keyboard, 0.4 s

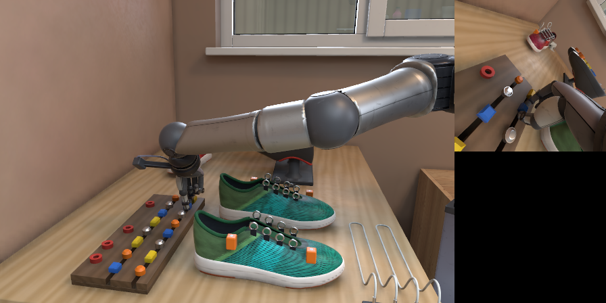R -91 350 808, 0 100 0, 20 0 98, 5, tips 13 27 104, 13 51 105, 5 37 61, -9 34 54. Base. Camera 382, 0 27 96, 100 0 0

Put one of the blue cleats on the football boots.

> r16 x5 middle 0 0 -3 ring 0 0 -3
